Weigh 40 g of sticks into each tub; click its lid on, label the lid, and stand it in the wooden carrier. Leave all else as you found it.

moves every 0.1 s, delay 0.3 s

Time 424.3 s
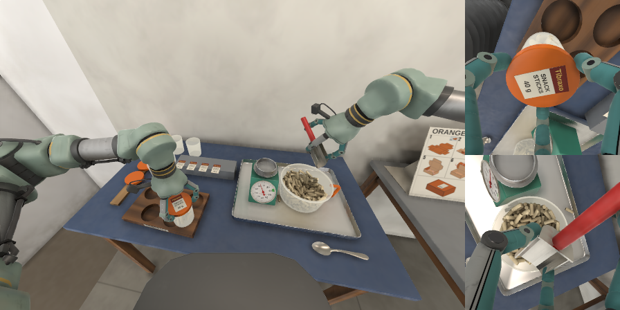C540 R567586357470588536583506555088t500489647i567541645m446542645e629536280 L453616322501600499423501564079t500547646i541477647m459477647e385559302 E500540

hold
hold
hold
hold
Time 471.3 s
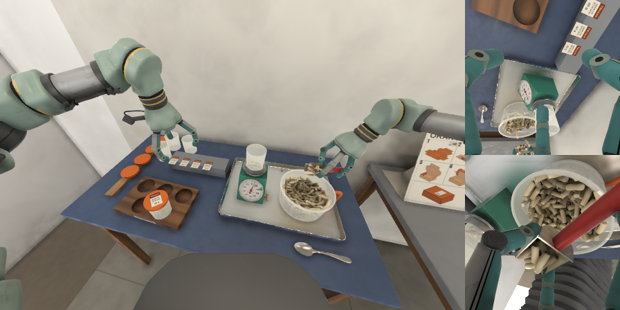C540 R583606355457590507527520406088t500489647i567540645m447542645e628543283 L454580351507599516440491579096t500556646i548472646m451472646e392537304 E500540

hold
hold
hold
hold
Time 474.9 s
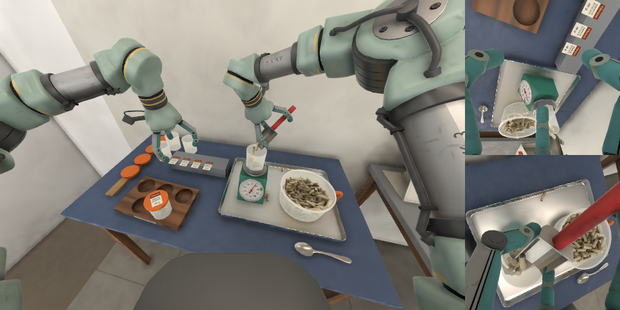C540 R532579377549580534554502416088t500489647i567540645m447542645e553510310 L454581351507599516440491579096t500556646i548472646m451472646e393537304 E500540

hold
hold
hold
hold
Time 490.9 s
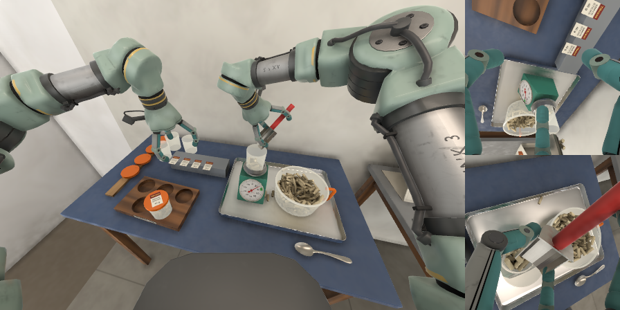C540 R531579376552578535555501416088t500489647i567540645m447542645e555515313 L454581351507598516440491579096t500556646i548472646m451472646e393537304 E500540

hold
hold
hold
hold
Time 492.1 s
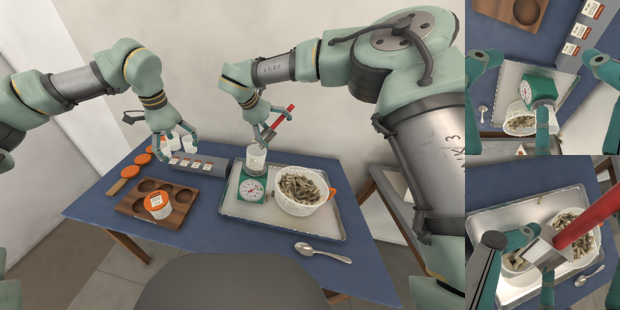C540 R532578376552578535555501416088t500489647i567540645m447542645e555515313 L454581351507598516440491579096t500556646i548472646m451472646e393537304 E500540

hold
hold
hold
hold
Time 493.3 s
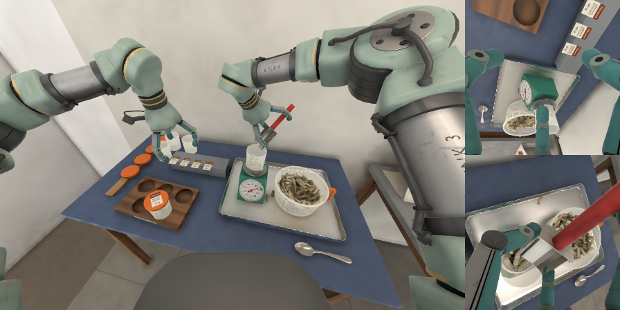C540 R532578376552578535555501416088t500489647i567540645m447542645e555515313 L454581351507598516440491579096t500556646i548472646m451472646e393537304 E500540

hold
hold
hold
hold
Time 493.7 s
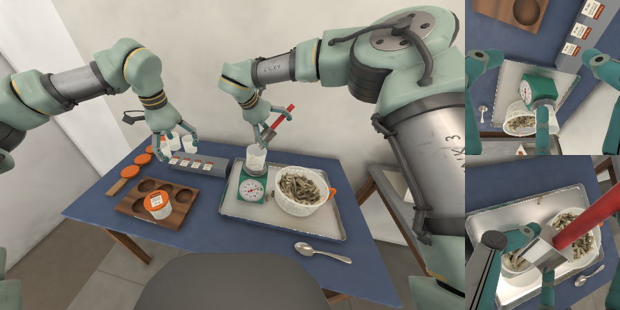C540 R532578376552578535555501416088t500489647i567540645m447542645e555515313 L454581351507598516440491579096t500556646i548472646m451472646e393537304 E500540

R502482498
R503467497500501500500
R508463489500508500500
R513475480500517500500
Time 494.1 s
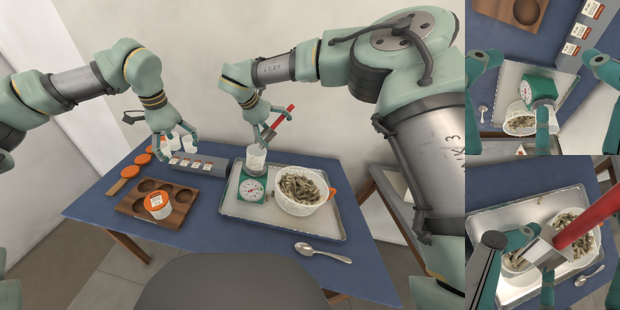C540 R532578376552578535555501416088t500489647i567540645m447542645e555515313 L454581351507598516440491579096t500556646i548472646m451472646e393537304 E500540

R518493474499527499500
R520506473499533499500
R522516472499537499500
R523522471499538499500
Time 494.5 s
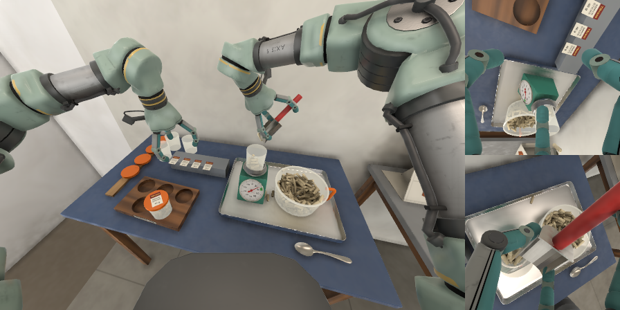C540 R534569372555578529545501411088t500489647i567540645m447542645e555509310 L454581351507598516440491579096t500556646i548472646m451472646e393537304 E500540

R525524469499538499500
R525524468499538498500
R526524467499538498500
R525524467499537498500
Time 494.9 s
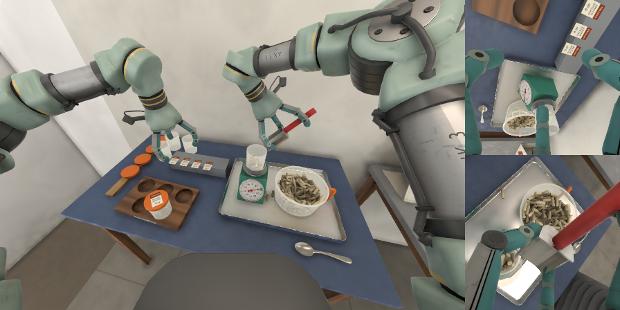C540 R542574362563578502504500400088t500489647i567540645m447542645e553511310 L454581351507599516440492579096t500556646i548472646m451472646e393537304 E500540

R526524467499537499500
R526525467499537499500
R527525467499538499500
R527525467499538499500e548529504
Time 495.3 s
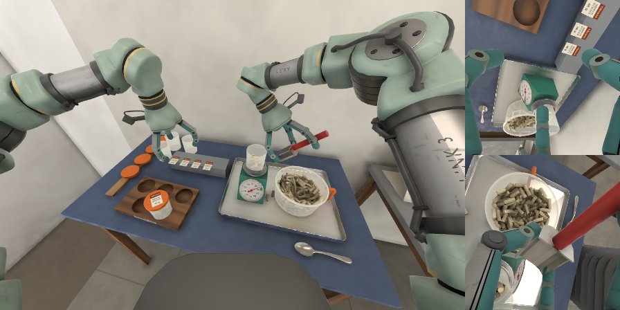C540 R550583351559576474461500408088t500489647i567540645m447542645e558516314 L454581351507598516440491579096t500556646i548472646m451472646e393537304 E500540

R527524467499537499500
R527524466499537499500
R526524466499537499500
R526524466499537499500
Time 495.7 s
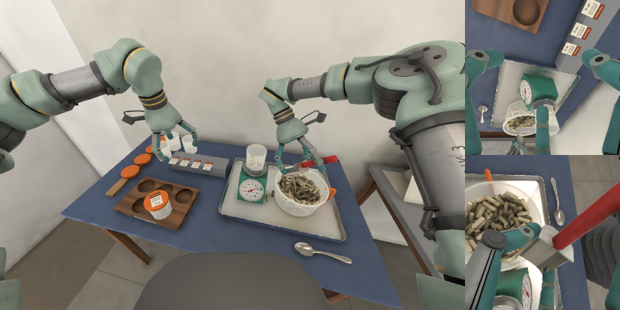C540 R558591340543575450425500434088t500489647i567540645m447542645e572523315 L454581351507598516440491579096t500556646i548472646m451472646e393537304 E500540

R523521470499534499500
R520517475499528499500
R512510483499518499500
hold
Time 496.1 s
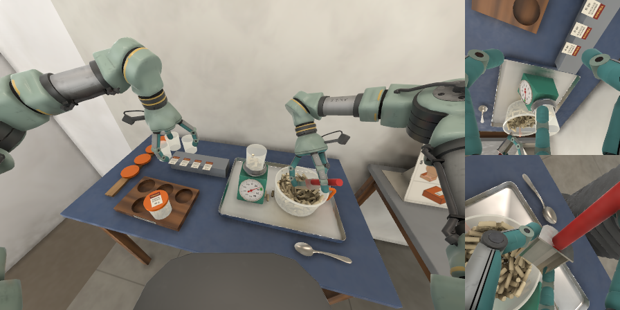C540 R566600328519574436404500472088t500489647i567540645m447542645e593534312 L454580351507598516440491579096t500556646i548472646m451472646e393537304 E500540

hold
hold
hold
R500499499
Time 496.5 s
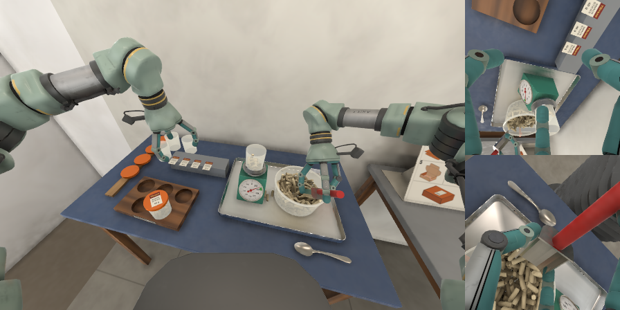C540 R570604323506574433400501492088t500489647i567540645m447542645e605542307 L454580351507599516440491579096t500556646i548472646m451472646e392537304 E500540

hold
R501508502
R501524508
R501539513
R502546517
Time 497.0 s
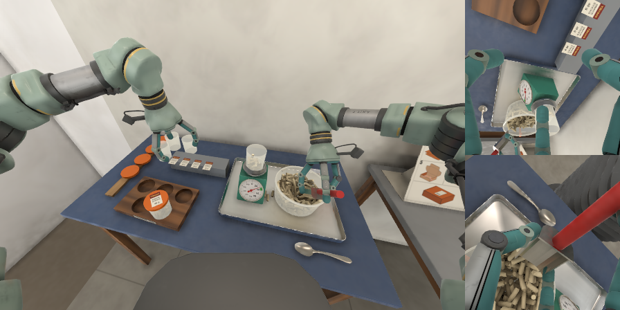C540 R570604323506574433400501492088t500489647i567540645m447542645e606542306 L454580351507599516440491579096t500556646i548472646m451472646e393537304 E500540

R502542519498500501500
R503534521493500502500
R502527518494500501500
R501524512501500500500
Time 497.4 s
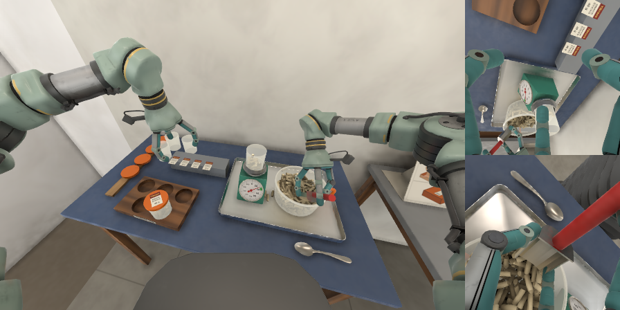C540 R570615327506573432400501492088t500489647i567540645m447542645e603548310 L454580351507598516440491579096t500556646i548472646m451472646e393537304 E500540

R500522508509500499500
R500519509512500499500
R502514513510500499500
R503508518507500499500
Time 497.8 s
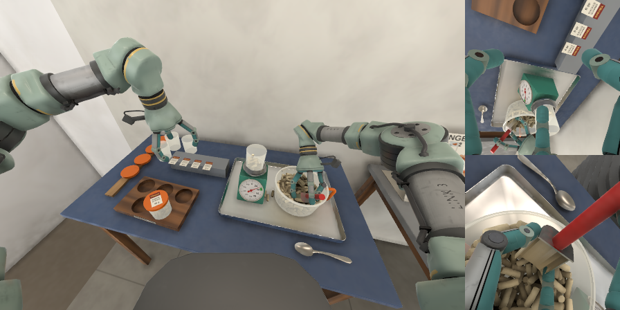C540 R571625334505570428400499492088t500489647i567540645m447542645e594556315 L454581351507599516440491579096t500556646i548472646m451472646e393537304 E500540

R503504521506500498500
R503502521508500498500
R502500519510500498500
R503498518511500498500
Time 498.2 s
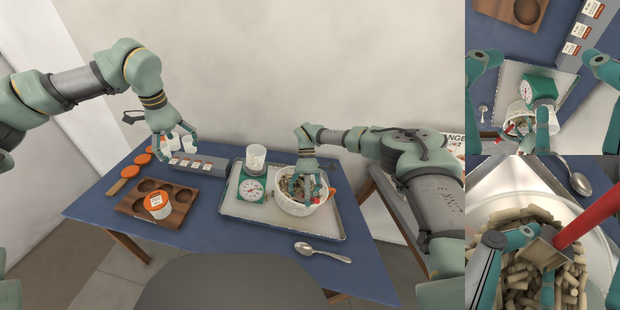C540 R571631339505577437400501493088t500489647i567540644m447542645e595559316 L454580351507598516440491579096t500556646i548472646m451472646e392537304 E500540

R504495517512500498500
R503493516512500498500
R502491513513500498500
R501489511514500498500
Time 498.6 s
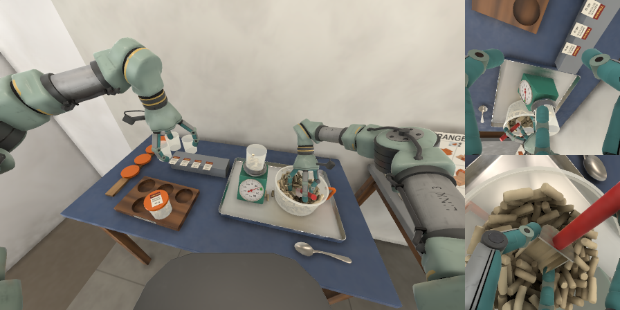C540 R572632345507583444400503492088t500489647i567541644m447542645e593559316 L454581351507599516440491579096t500556646i548472646m451472646e393537304 E500540

R501486507515500498500
R501483502514501498500
R500482497516500498500
R499482493519500498500
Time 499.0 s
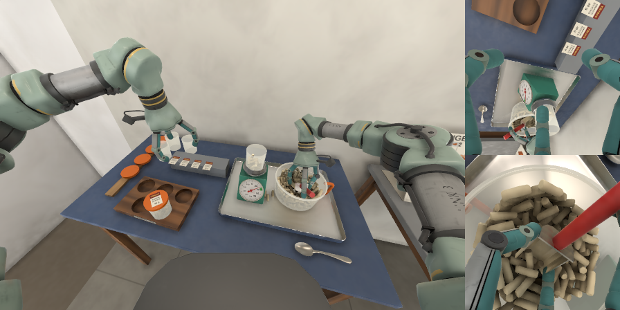C540 R573630351509590456400507493088t500489647i567541644m447542645e596556314 L454580351507599516440491579096t500556646i548472646m451472646e393537304 E500540

R499482488522500497500
R498482484525500496500
R497482480528500496500
R496483475530500496500
